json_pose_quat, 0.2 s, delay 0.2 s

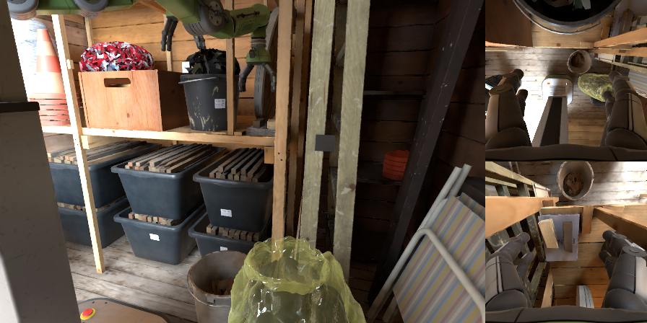R 638 -365 1031, 3 0 -100, 1 100 0, 113, tips 18 -64 147, 18 65 147, -18 65 147, -18 -65 147. L 526 -104 1184, 13 0 -99, 0 -100 0, 126, tips 18 74 147, 18 -74 147, -18 -74 147, -18 74 147. Camera -404 -633 1022, 92 29 -26, 30 -95 0
{"right": {"position": [0.638, -0.365, 1.031], "rotation": [0.013, 0.004, 1.000, 0.000], "gripper": 0.113, "thumb": [0.018, -0.064, 0.147], "index": [0.018, 0.065, 0.147], "middle": [-0.018, 0.065, 0.147], "ring": [-0.018, -0.065, 0.147]}, "left": {"position": [0.526, -0.104, 1.184], "rotation": [0.002, 0.998, 0.000, 0.064], "gripper": 0.126, "thumb": [0.018, 0.074, 0.147], "index": [0.018, -0.074, 0.147], "middle": [-0.018, -0.074, 0.147], "ring": [-0.018, 0.074, 0.147]}}

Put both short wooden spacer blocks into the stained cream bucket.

{"right": {"position": [0.677, -0.391, 1.028], "rotation": [0.024, 0.004, 1.000, -0.002], "thumb": [0.018, -0.064, 0.146], "index": [0.018, 0.064, 0.146], "middle": [-0.018, 0.064, 0.146], "ring": [-0.018, -0.064, 0.146]}, "left": {"position": [0.521, -0.103, 1.186], "rotation": [-0.003, 0.998, 0.000, 0.064]}}
